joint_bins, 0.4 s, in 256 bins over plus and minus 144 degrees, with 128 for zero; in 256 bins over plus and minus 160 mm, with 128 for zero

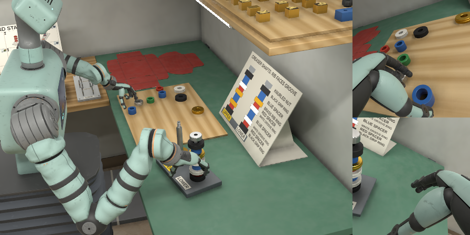R joints 21 13 11 129 77 -131 68, 440 -220 967, 0 34 -94, 100 0 0, 81, tips 13 -10 103, 18 89 104, 3 90 105. L joints -44 70 14 123 37 -42 101, 301 484 857, 26 -27 -93, -73 -69 0, 40, tips 12 -3 105, 12 -75 106, 6 -36 62. Torso joints 271. Base. Camera 293 -1304 1765, 10 87 -49, 99 -15 -6

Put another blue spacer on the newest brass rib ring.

128 128 128 128 128 128 128 255 128 128 128 128 128 128 128 128 128 131 126 124 126 126 128 127 103 128 124 128 128 134 128 128 128 128 128 128 128 128
